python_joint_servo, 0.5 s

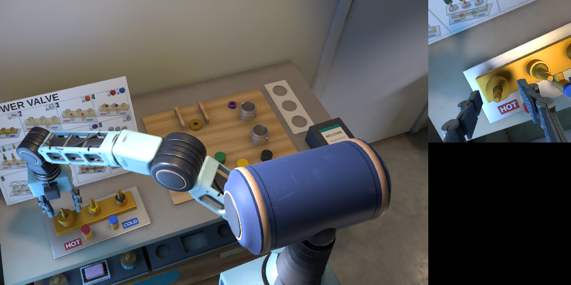R joints -51 48 -1 63 1 68 58, 433 488 98, 1 0 -100, -13 -99 -1, 60. Torso joints 348. Base. Camera -262 390 1193, 55 -27 -79, -39 -92 5
arm.servo_j([-0.889, 0.846, -0.016, 1.101, 0.011, 1.187, 1.004])
arm.gripper.move(0.060)
torso.move(0.348)
base.move(0.000, 0.000, 0.000)

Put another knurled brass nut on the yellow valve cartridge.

arm.servo_j([-0.696, 0.687, 0.052, 1.252, -0.034, 1.195, 0.530])
